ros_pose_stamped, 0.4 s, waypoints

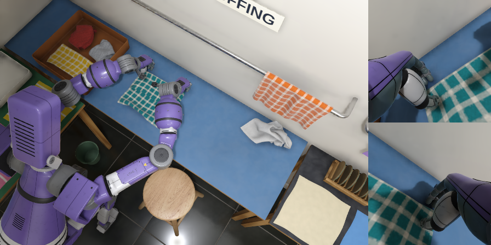R 740 -231 796, 0 0 -100, 100 -9 0, 33, tips 15 23 124, 21 71 126, 4 71 126, -13 72 122. L 755 -31 797, 0 0 -100, -100 9 0, 34, tips 15 -23 124, 21 -72 125, 4 -72 125, -13 -71 121. Base. Camera 159 -567 2126, 31 17 -93, 49 -87 1
right_pose: {position: {x: 0.7401, y: -0.2310, z: 0.7965}, orientation: {x: 0.738, y: 0.675, z: -0.001, w: 0.001}}
right_gripper: {position: 0.0333}
right_thumb: {thumb_x: 0.0146, thumb_y: 0.0227, thumb_z: 0.1244}
right_index: {index_x: 0.0213, index_y: 0.0710, index_z: 0.1257}
right_middle: {middle_x: 0.0038, middle_y: 0.0711, middle_z: 0.1257}
right_ring: {ring_x: -0.0127, ring_y: 0.0718, ring_z: 0.1216}
left_pose: {position: {x: 0.7553, y: -0.0314, z: 0.7971}, orientation: {x: -0.676, y: 0.737, z: 0.000, w: 0.001}}
left_gripper: {position: 0.0339}
left_thumb: {thumb_x: 0.0153, thumb_y: -0.0227, thumb_z: 0.1241}
left_index: {index_x: 0.0210, index_y: -0.0716, index_z: 0.1254}
left_middle: {middle_x: 0.0041, middle_y: -0.0715, middle_z: 0.1255}
left_ring: {ring_x: -0.0128, ring_y: -0.0715, ring_z: 0.1215}
base: {forward: 0.0000, left: 0.0000, turn_left: 0.000}

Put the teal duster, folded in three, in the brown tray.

right_pose: {position: {x: 0.7400, y: -0.2309, z: 0.7918}, orientation: {x: 0.739, y: 0.674, z: 0.000, w: 0.002}}
right_gripper: {position: 0.0343}
right_thumb: {thumb_x: 0.0147, thumb_y: 0.0224, thumb_z: 0.1245}
right_index: {index_x: 0.0212, index_y: 0.0712, index_z: 0.1257}
right_middle: {middle_x: 0.0038, middle_y: 0.0704, middle_z: 0.1254}
left_pose: {position: {x: 0.7550, y: -0.0313, z: 0.7911}, orientation: {x: -0.676, y: 0.737, z: 0.000, w: 0.001}}
left_gripper: {position: 0.0349}
left_thumb: {thumb_x: 0.0150, thumb_y: -0.0213, thumb_z: 0.1249}
left_index: {index_x: 0.0210, index_y: -0.0708, index_z: 0.1254}
left_middle: {middle_x: 0.0041, middle_y: -0.0719, middle_z: 0.1255}
left_ring: {ring_x: -0.0128, ring_y: -0.0714, ring_z: 0.1215}
